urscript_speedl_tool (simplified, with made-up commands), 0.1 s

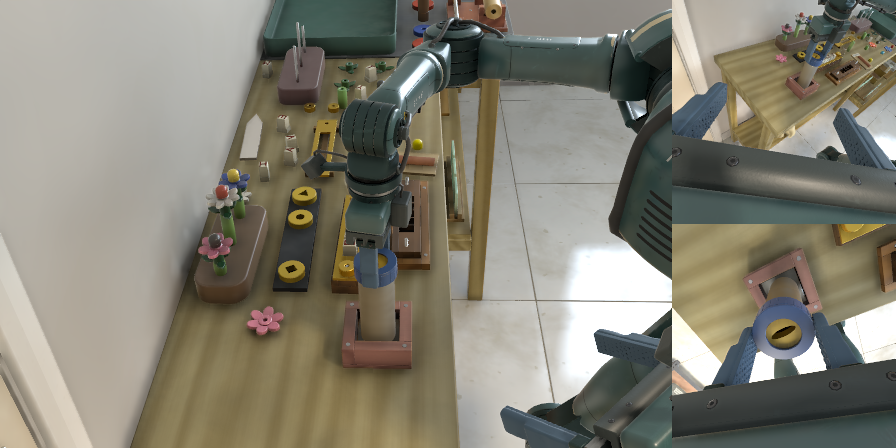R 12 679 767, 0 100 0, 27 0 96, 57. L 158 504 411, -58 41 71, 77 -2 64, 110. Base. Camera 839, -4 62 78, 100 6 0

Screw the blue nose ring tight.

right: speedl(in_tool([0.002, -0.001, -0.003, 0.01, 0.01, 2.10]), a=5)
right: rq_move(129)
left: speedl(in_tool([0.000, 0.000, 0.000, 0.00, 0.00, 0.00]), a=5)
left: rq_move(0)
set_base([0.000, 0.000, 0.00])
